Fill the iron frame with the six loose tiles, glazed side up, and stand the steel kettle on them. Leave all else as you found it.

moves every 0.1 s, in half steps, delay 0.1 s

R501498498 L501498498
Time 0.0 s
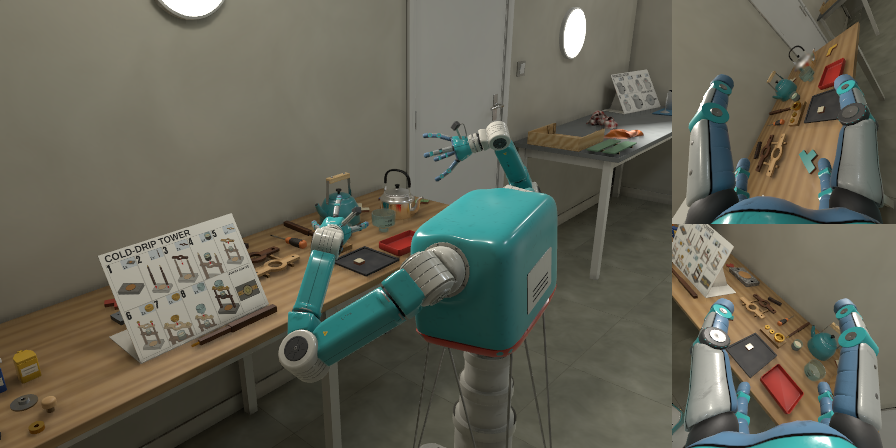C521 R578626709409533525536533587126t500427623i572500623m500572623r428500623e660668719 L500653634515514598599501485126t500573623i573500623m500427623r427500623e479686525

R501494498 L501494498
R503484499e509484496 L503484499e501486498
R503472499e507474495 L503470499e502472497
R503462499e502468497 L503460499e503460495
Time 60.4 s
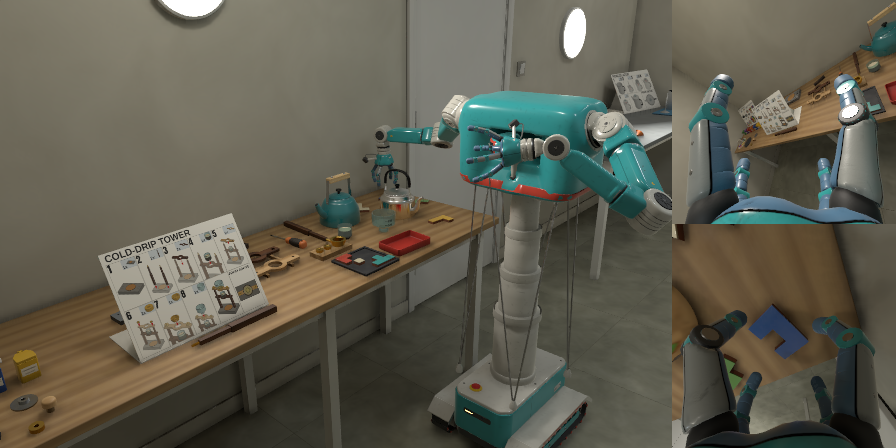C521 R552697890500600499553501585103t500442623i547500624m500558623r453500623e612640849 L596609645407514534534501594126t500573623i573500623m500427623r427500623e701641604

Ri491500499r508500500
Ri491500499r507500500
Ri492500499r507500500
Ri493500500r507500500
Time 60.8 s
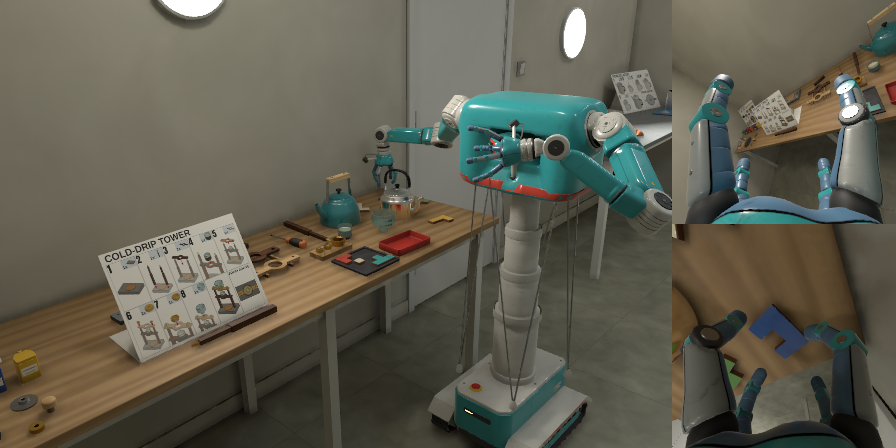C521 R552697890500600499553501585103t500442623i536500623m500558623r462500623e612640849 L596609645407514534534501594126t500573623i573500623m500427623r427500623e701641604

Ri494500500r507500500
Ri495500500r507500500
hold
R500502500
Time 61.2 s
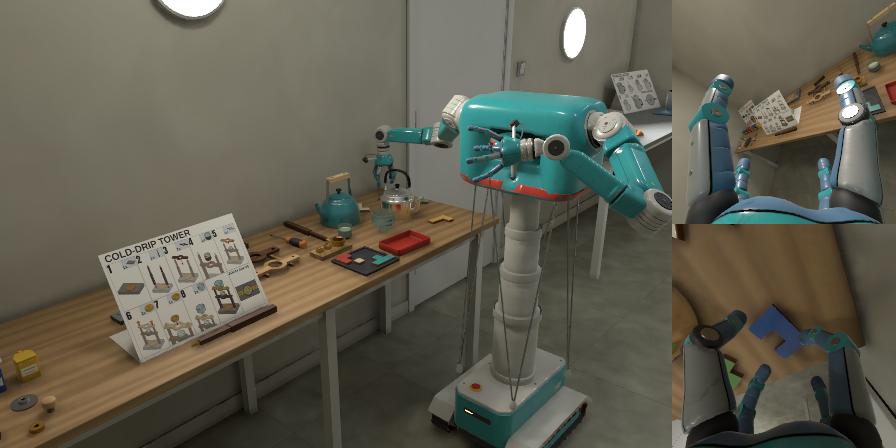C521 R552697890500600499553501585103t500442623i529500623m500558623r470500623e612640849 L596609645407514534534501594126t500573623i573500623m500427623r427500623e701641604

R502530501501502498500
R501558503
R501562503e485526482 L499498502
R501552503502500501500e484526484
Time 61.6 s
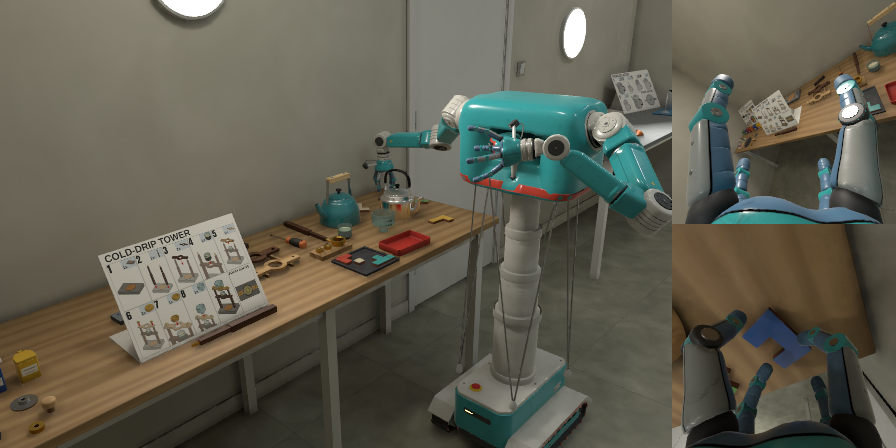C521 R552706890501600500554500584103t500442623i528500623m500558623r472500623e610642847 L596610645407514534534501594126t500573623i573500623m500427623r427500623e701641604

R502540501
R502528501
R500518500
R500510500
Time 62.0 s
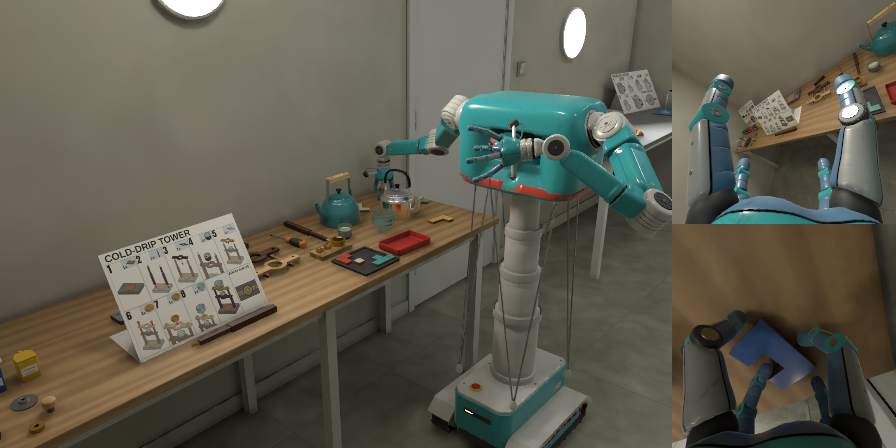C521 R552715890500600500554499584103t500442623i528500623m500558623r472500623e607646845 L596610645407514534534501594126t500573623i573500623m500427623r427500623e701641604

hold
hold
hold
Rt500511500i495500500m500495500r506500500
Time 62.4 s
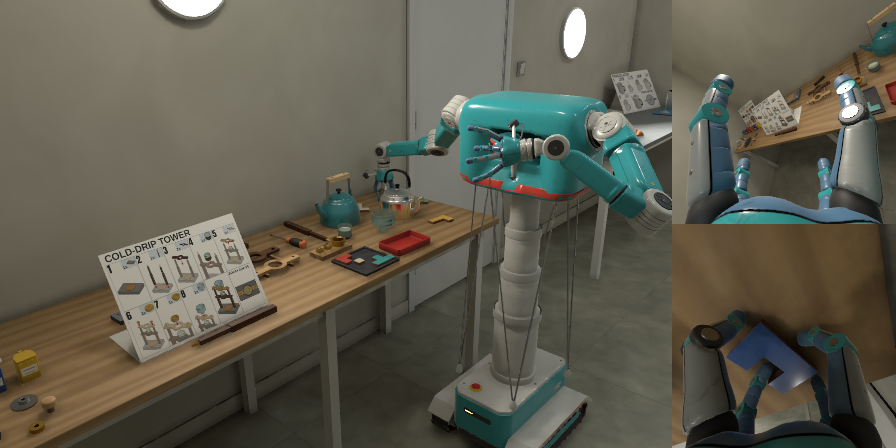C521 R552716890500600501554499584103t500442623i528500623m500558623r472500623e607647844 L596610645407514534534501594126t500573623i573500623m500427623r427500623e701641604

hold
R502500501t500509500i495500500r506500500
Rt500506500i495500500m500495500r506500500
R500498500t500500501i495500500m500495500r506500500
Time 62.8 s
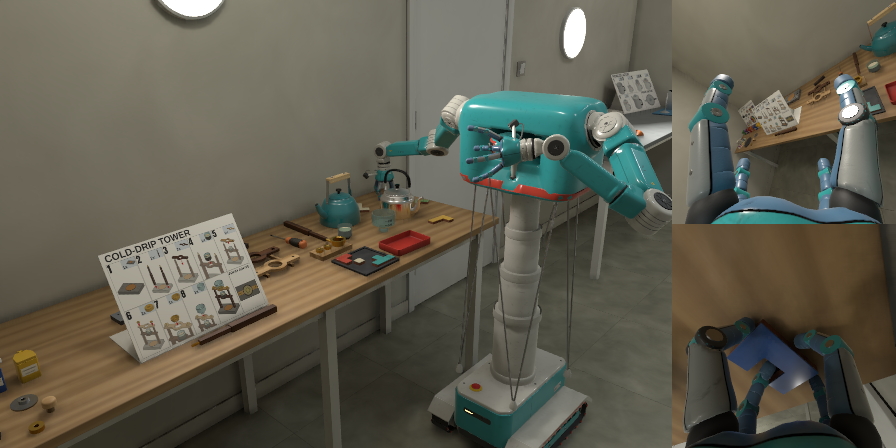C521 R552716890500600501554499584089t500452623i523500623m500553623r478500624e607647844 L596610645407514534534501594126t500573623i573500623m500427623r427500623e701641604

Rt500499500i495500500m500495500r506500500
Ri495500500m500501500r501500499
Ri495500500m500501500
Rt500506499i492500496m500491500r511500495
Rt500513499i484500492m500480499r520500491
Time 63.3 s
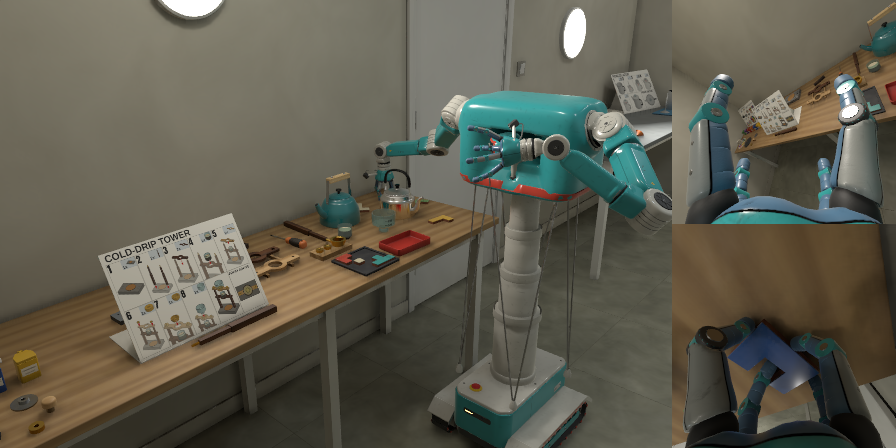C521 R552716890500600501554499584087t500452623i518500624m500552623r480500624e607647844 L596610645407514534534501594126t500573623i573500623m500427623r427500623e701641604

Rt500519497i478500486m500472496r527500486
Rr525500486
hold
Ri479500488
Rt500516498
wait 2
R500498500
Re496514491
Re492522486
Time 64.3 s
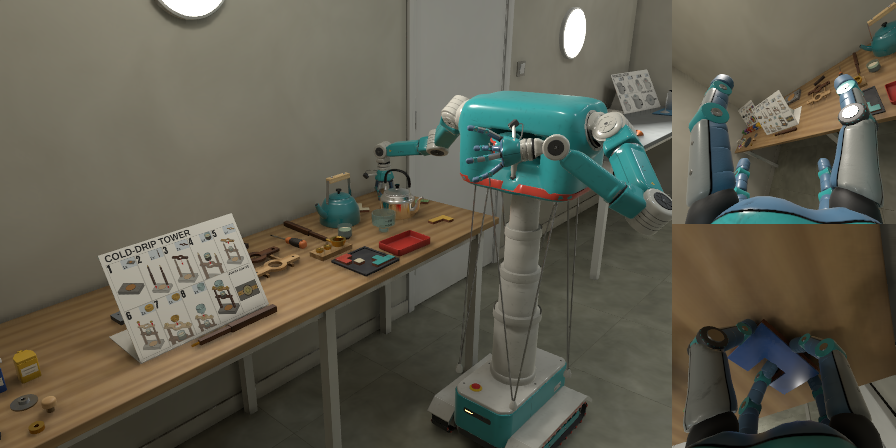C521 R552716890500600501554499584083t500454623i517500623m500550623r481500623e607647844 L596609645407514534534501594126t500573623i573500623m500427623r427500623e701641604

R499480497499502502500
R500430496500504507500
R501388494500508516500
R500376488498512527500e561486507
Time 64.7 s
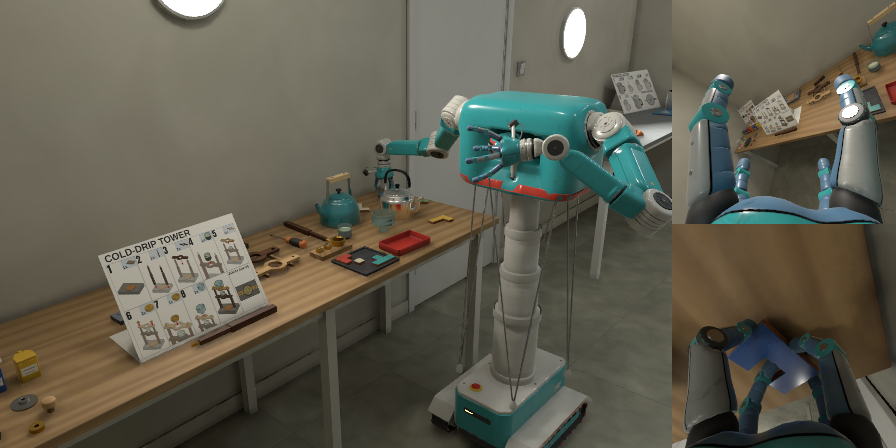C521 R552709890498600501555501583083t500454623i517500623m500550623r481500623e609648844 L596610645407514534534501594126t500573623i573500623m500427623r427500623e701641604

R494380483497516533500e552498498
R486384476494520535500e542504494
R477390464490520533500e525506493
R467396453487520527500e502504497
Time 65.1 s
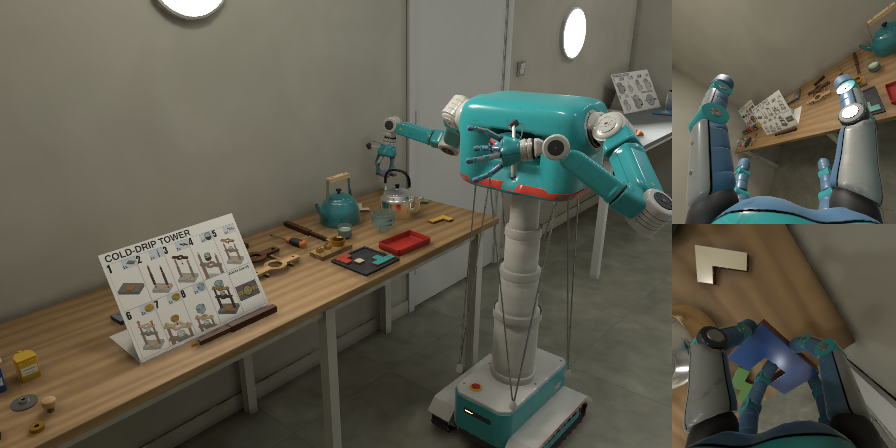C521 R550682886475597500563516576083t500454623i517500623m500550623r481500623e621647844 L596610645407514534534501594126t500573623i573500623m500427623r427500623e701641604

R457402446485520519500e486498504
R452406438483520513500e484478516
R450410434481518510500i480500489m501474496e479470520
R450410434481518510500e477462524
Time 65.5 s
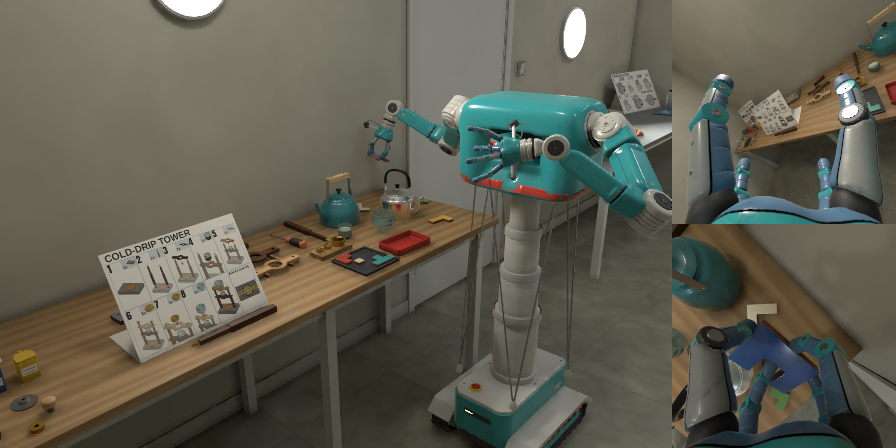C521 R542660874459591495569535563083t500454623i517500623m500550623r481500623e620645845 L596610645407514534534501594126t500573623i573500623m500427623r427500623e701641604

R448410433481518510500m501474496e469466522
R449410432479518509500m501474496e453476514
R449414427480518507500m501474496e434492503
R450426423481518505500m501474496e429494499
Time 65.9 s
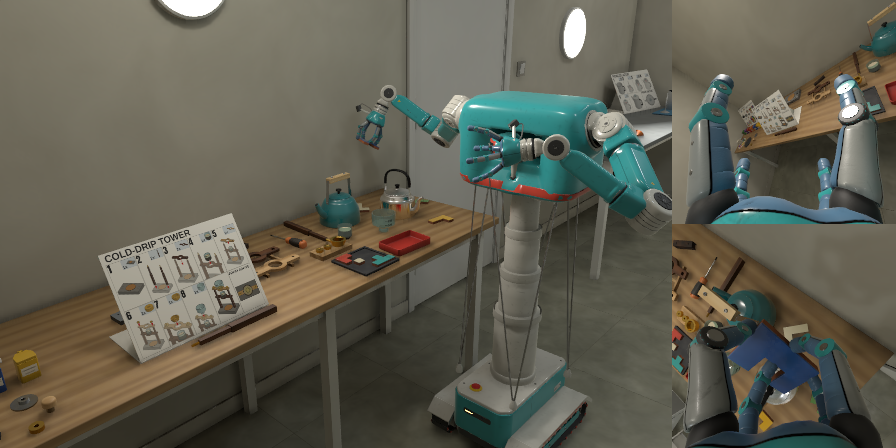C521 R531641858452587487574548547083t500454623i517500623m500550623r481500623e613638850 L596610645407514534534501594126t500573623i573500623m500427623r427500623e701641604

R451440417482518503500m502474496
R455458405485518498500m502474496
R457472395489520496500i480500490m502474496
R458484388490520494500m502474496
